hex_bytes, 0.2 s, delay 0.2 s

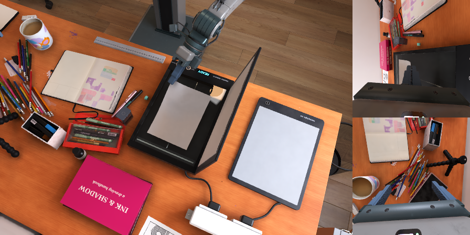R -642 674 552, 15 95 -27, -30 -22 -93, 110. L -42 776 466, -53 67 -53, 36 74 57, 1. Camera 1622, -4 92 39, 100 4 0

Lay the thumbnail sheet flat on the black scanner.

80080080080080080000081189281286680883EFF9
